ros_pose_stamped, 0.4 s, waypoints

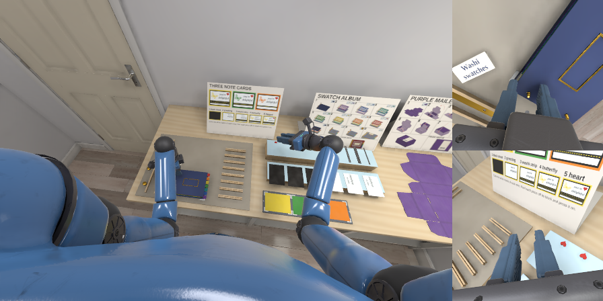R 630 -151 197, 46 67 -58, 78 -62 -10, 22. L 422 329 68, 0 0 -100, -88 -47 0, 30. Base. Head 11 57. Camera 99 14 843, 53 11 -84, 20 -98 0
right_pose: {position: {x: 0.6300, y: -0.1512, z: 0.1971}, orientation: {x: -0.809, y: -0.366, z: -0.393, w: 0.237}}
right_gripper: {position: 0.0223}
left_pose: {position: {x: 0.4220, y: 0.3291, z: 0.0680}, orientation: {x: -0.858, y: 0.514, z: 0.000, w: 0.002}}
left_gripper: {position: 0.0303}
base: {forward: 0.0000, left: 0.0000, turn_left: 0.000}
head: {pan: 0.199, tilt: 0.999}

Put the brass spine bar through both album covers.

right_pose: {position: {x: 0.6298, y: -0.1513, z: 0.1969}, orientation: {x: -0.809, y: -0.366, z: -0.393, w: 0.237}}
left_pose: {position: {x: 0.4752, y: 0.3784, z: 0.0678}, orientation: {x: -0.950, y: 0.312, z: 0.002, w: 0.002}}
base: {forward: 0.0000, left: -0.0001, turn_left: 0.000}
head: {pan: 0.198, tilt: 0.999}
